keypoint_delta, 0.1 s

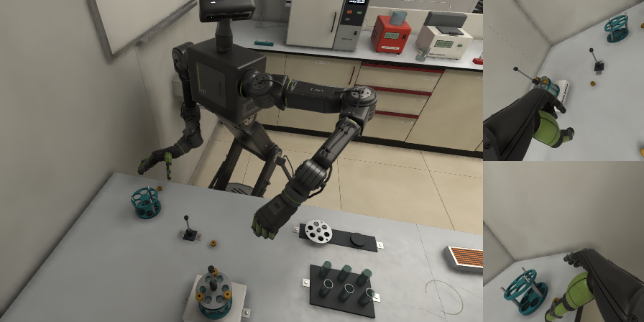R -333 767 737, -19 37 -91, -98 -16 14, 96, tips 15 -12 123, 21 106 124, 4 106 125, -13 107 122, -28 104 102. L 82 681 430, -1 100 -1, 88 1 48, 19, tips 15 -23 125, 15 -71 125, 6 -44 75, -10 -40 66, -21 -39 59. Base. Camera 824, 1 69 73, 100 -1 0

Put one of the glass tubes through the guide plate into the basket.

R500500500r500500500 L557503475499500504503501498t500500500i500500500m500500500r500500500l500500499 B500500500
